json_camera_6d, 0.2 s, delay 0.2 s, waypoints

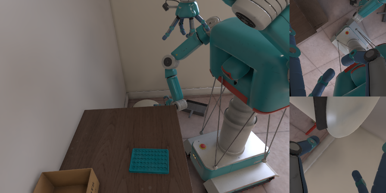R 158 59 1349, -36 1 93, -7 -100 -1, 84, tips 0 -49 123, 96 0 108, 0 49 123, -96 0 108. L 166 -243 704, 9 79 61, -26 -57 78, 20, tips 0 17 111, 92 0 112, 0 -16 111, -96 0 108. Camera 1278, -8 -79 -61
{"right": {"position": [0.158, 0.059, 1.349], "rotation": [-0.932, 0.066, -0.357, -0.066, -0.998, -0.012], "gripper": 0.084, "thumb": [0.000, -0.049, 0.123], "index": [0.096, 0.000, 0.108], "middle": [0.000, 0.049, 0.123], "ring": [-0.096, 0.000, 0.108]}, "left": {"position": [0.166, -0.243, 0.704], "rotation": [-0.962, 0.223, -0.155, -0.258, -0.572, 0.779], "gripper": 0.020, "thumb": [0.000, 0.017, 0.111], "index": [0.092, 0.000, 0.112], "middle": [0.000, -0.016, 0.111], "ring": [-0.096, 0.000, 0.108]}}

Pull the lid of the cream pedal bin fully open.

{"right": {"position": [0.153, 0.096, 1.351], "rotation": [-0.931, 0.071, -0.358, -0.072, -0.997, -0.010], "gripper": 0.084, "thumb": [0.000, -0.048, 0.124], "index": [0.096, 0.000, 0.108], "middle": [0.000, 0.049, 0.123], "ring": [-0.096, 0.000, 0.108]}, "left": {"position": [0.166, -0.244, 0.704], "rotation": [-0.962, 0.223, -0.156, -0.258, -0.571, 0.779], "gripper": 0.020, "thumb": [0.000, 0.017, 0.111], "index": [0.096, 0.000, 0.108], "middle": [0.000, -0.017, 0.111], "ring": [-0.096, 0.000, 0.108]}}
